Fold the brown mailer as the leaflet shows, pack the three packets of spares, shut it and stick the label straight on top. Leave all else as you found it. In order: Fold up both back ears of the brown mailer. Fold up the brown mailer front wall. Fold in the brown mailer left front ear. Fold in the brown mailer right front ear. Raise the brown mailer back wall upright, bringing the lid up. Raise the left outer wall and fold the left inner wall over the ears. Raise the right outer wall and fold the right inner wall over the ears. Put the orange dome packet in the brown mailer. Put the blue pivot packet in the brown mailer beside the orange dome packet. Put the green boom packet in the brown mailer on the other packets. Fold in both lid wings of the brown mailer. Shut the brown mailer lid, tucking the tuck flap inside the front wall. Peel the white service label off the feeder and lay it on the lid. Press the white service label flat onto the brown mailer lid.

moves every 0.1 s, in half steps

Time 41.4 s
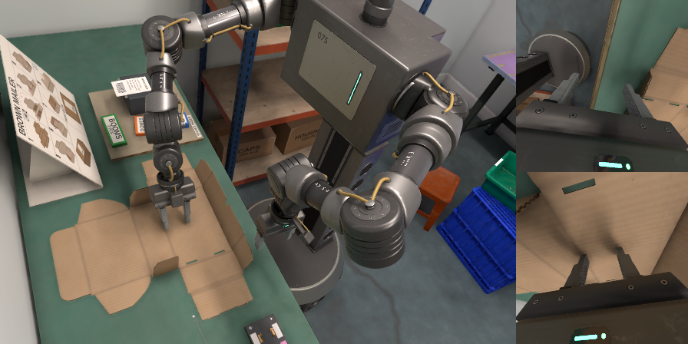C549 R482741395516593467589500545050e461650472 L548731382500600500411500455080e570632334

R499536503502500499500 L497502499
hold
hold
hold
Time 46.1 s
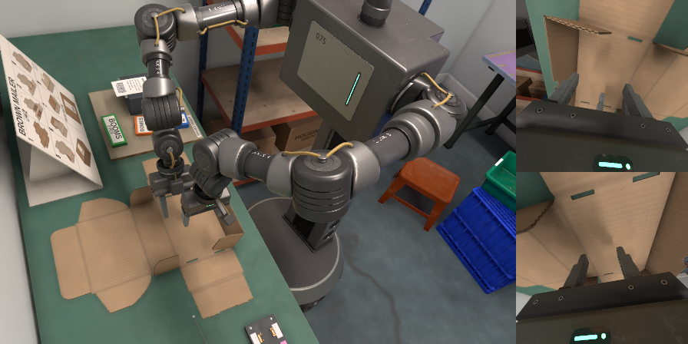C549 R482731401516594469590500545059e457643478 L497724391494599514411501455080e550630353

R521442583514500506500e482444531 L466584538525500513500
R526456590517500507500e484452530 L479582527518500511500
R528462592517500507500e489452526 L490560514
R538474589517500507500 L499540504503500501500
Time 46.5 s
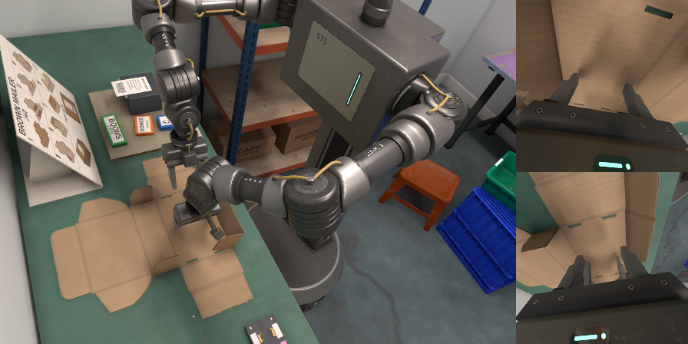C549 R486722416511597477590500544065e454632485 L492738396488596526410501456080e550644354

R553486584517500507500 L501522502
R566500578517500507500 L504522501
R572508572519498509500 L504530501
R574514569519498509500e527492437 L504536501
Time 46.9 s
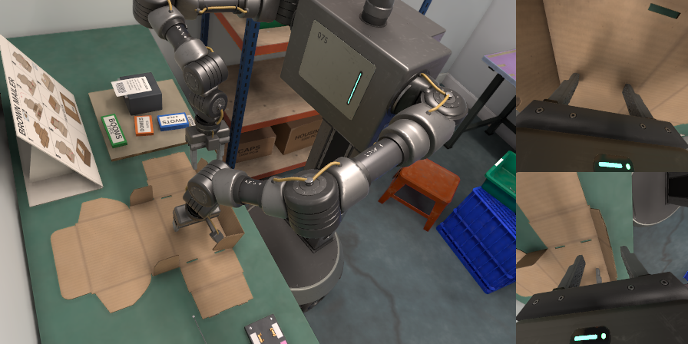C549 R500719435505599490590501544065e455629481 L492741397487596526410500456080e550646354

R574518569519500509500e542476418
R553536557516500505500e539496429
R523568535 L504536501
R503570518
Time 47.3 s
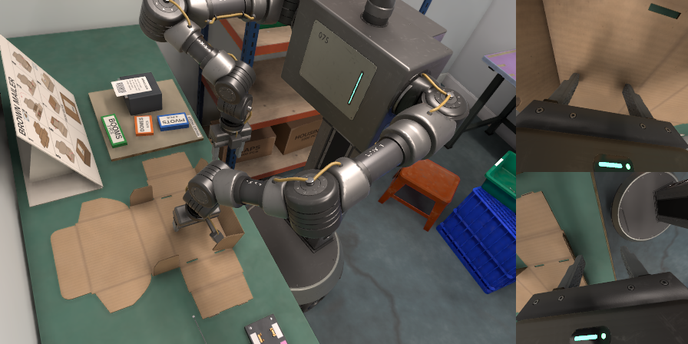C549 R512727447500600500590500545065e461631468 L492741397487595527410500456080e549646354

R496540508
hold
hold
hold
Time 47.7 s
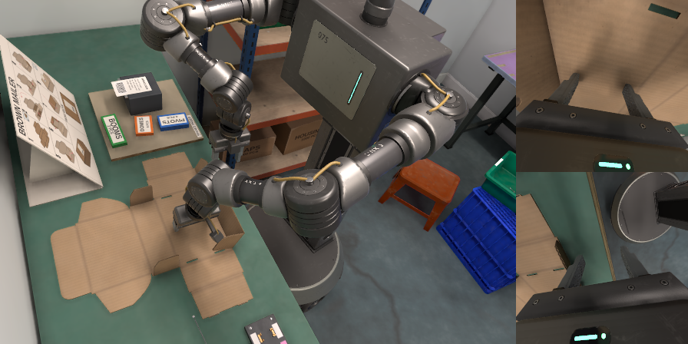C549 R512732448500600500590500545065e461635468 L492741397487596527410500456080e550646354

R495502497
hold
R495500497
hold
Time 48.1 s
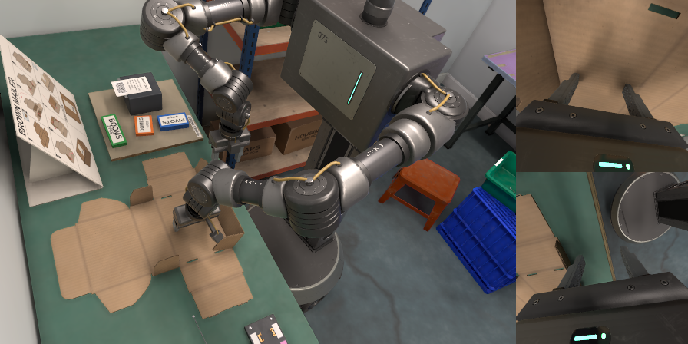C549 R512732448500600500589500545065e461635469 L492741397487596526410500456080e550646354

hold
R495502497
hold
R491504497500500500515
R472506492
R450508488500500500520
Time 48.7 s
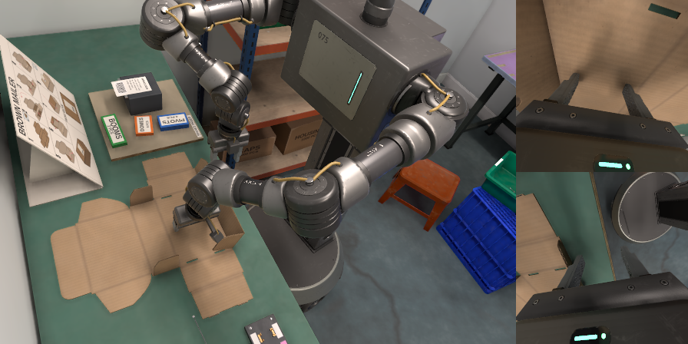C549 R510732448500600500589500545073e460635470 L492741397487595527410500456080e550646354

R438508488
R435506486
R441504470
R451502448e501488497
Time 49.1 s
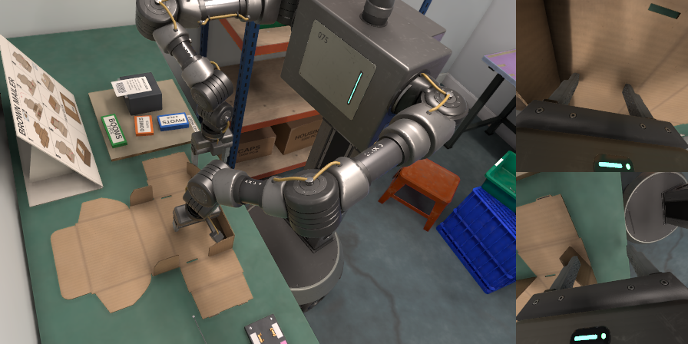C549 R498733444500600500589500545085e456635478 L492741397487596526410500456080e550646354

R469502432
R488500426500500500485
R504502425
R514502431500500500463
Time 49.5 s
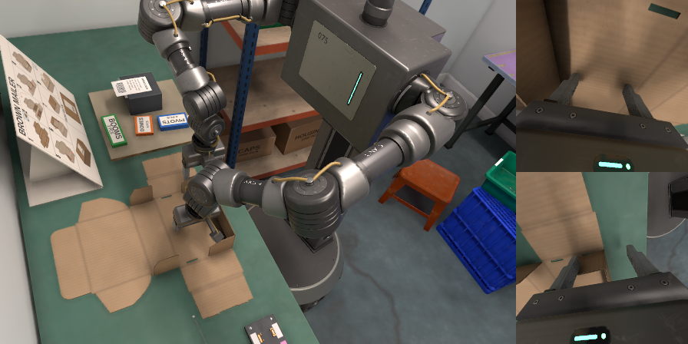C549 R495732430500600500589500545080e460634470 L492741397487596526410500456080e550646354

R520504442
R519504452500500500460
R513502467500500500471
R506502479
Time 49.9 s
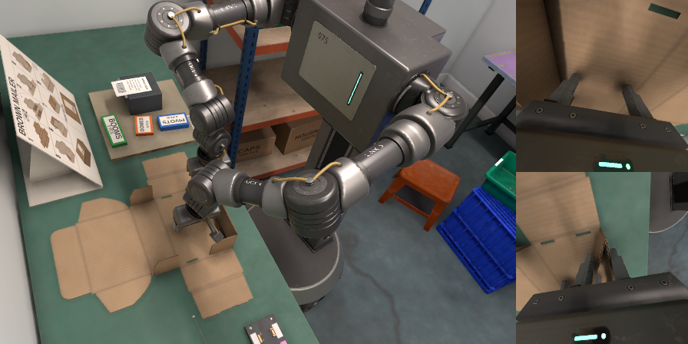C549 R500733421500600501589500545023e466635462 L492741397487596527410500456080e550646354

R500502487
hold
hold
R495504497499500498490
